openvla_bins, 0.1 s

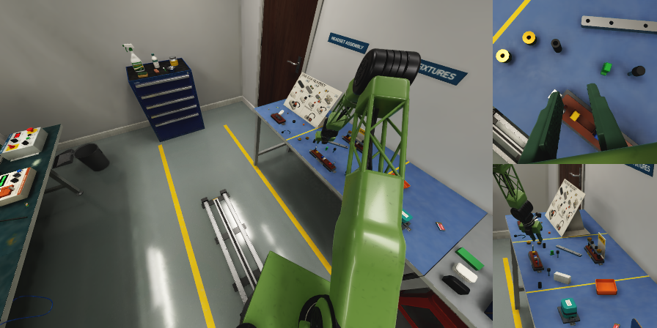R 523 -150 1182, 18 23 95, 98 8 -21, 33. Base. Camera 892, 0 -65 -76

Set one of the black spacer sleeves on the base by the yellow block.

128 126 130 130 132 130 80 128 128 128
